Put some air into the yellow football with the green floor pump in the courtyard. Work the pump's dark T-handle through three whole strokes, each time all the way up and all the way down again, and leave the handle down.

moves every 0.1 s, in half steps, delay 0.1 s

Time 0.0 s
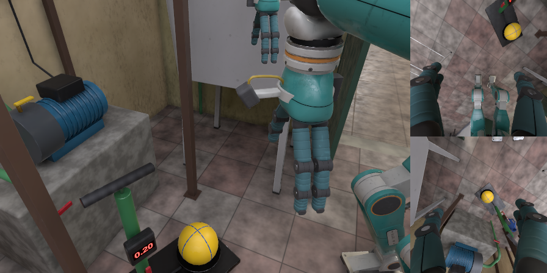C535 R536558431501600500510500400126t500425646i512574647m488574647e578511491 L528567325500600500490500600126t500575645i512426647m488426647e565517262

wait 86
R493494485501498502500t500506500i500494500m500494500
R483488468502496503500t500512500i500488500m500488500
R469482446504492507500t500511500i500489500m500489500
R458480427505490509500t500509499i500490499m500490499
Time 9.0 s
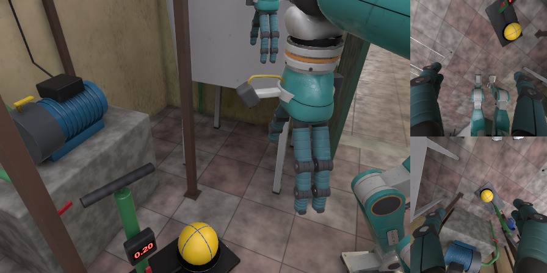C535 R534556428499600501511501401118t500432646i512567647m488567647e574512489 L528567325500600500490500599126t500575645i512426647m488426647e565517262

R446482416505488511500t500507499i500490499m500490499e424506429
R441490414504486514500t500506500i500489500m500489500e434482426
R438500418504484514500t500506500i500488500m500488500e445486433
R434512423501482513500t500507500i500487500m500487500e452504433
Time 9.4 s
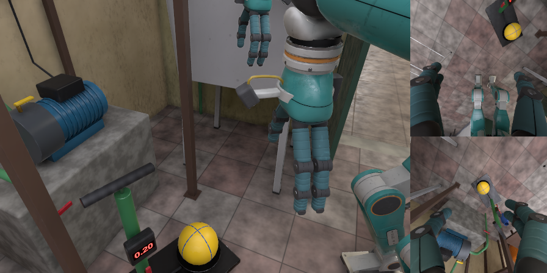C535 R523553411491600504520506402094t500442645i512553646m488553646e558514474 L528567325500600500490500600126t500575645i512426647m488426647e565517262

R430524428501482513500t500508500i500488500m500488500e460518438
R429532433500482516500t500508500i500488500m500488500e466520441
R429546440500482516500t500509500i500495500m500495500e474526446
R428554448498482515500t500509500i500495500m500495500e481530453
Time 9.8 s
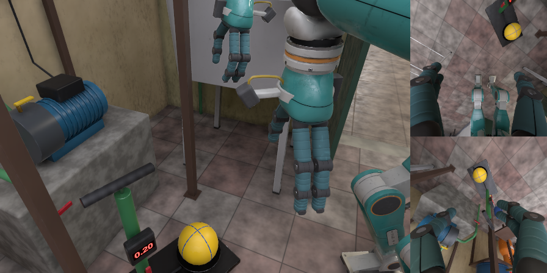C535 R507557395481598504532510406071t500451646i512539647m488539647e549516459 L528567325500600500490500599126t500575645i512426647m488426647e565517262

R431564455498482515500t500509500e487538463
R432570464498482515500t500501500i500499500m500499500e491546470
R432574469495480515500t500508499i500492499m500492499e496550474
R435580474495480515500t500503500i500499500m500499500e499546479
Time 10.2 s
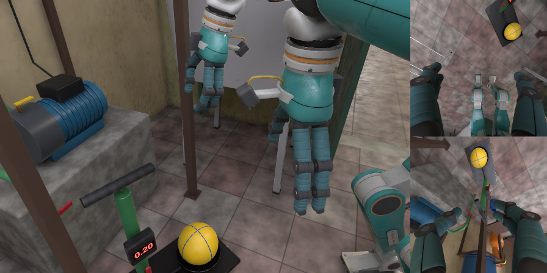C535 R492570384470595499543513411057t500460646i512535647m488535647e545524449 L528567325500600500490500600126t500575645i512426647m488426647e565517262

R439582481496480516500t500507499i500495499m500495499
R443584483497478518500t500501500i500503500m500503500
R451580488497478518500
R461568493496478516500
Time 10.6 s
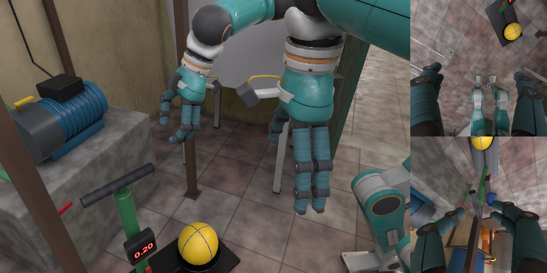C535 R477588378460591492555516418048t500466645i512531646m488531646e545534444 L528567325500600500490500600126t500575645i512426647m488426647e565517262

R473548498497484514500
R486530499499490510500
hold
R498504501
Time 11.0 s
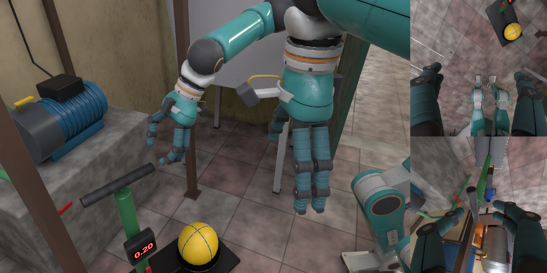C535 R471599377453587485563521425052t500465645i512534646m488534646e546540442 L528567325500600500490500600126t500575645i512426647m488426647e565517262

hold
hold
hold
hold
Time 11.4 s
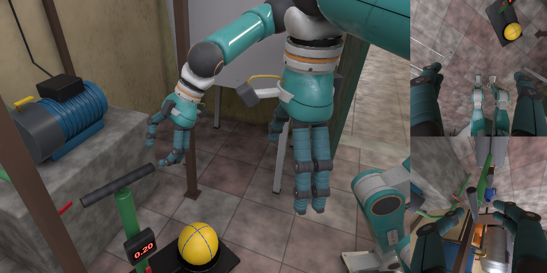C535 R470599377452587485563521426052t500465645i512534646m488534646e546540443 L528567325500600500490500599126t500575645i512426647m488426647e565517262

hold
hold
hold
hold
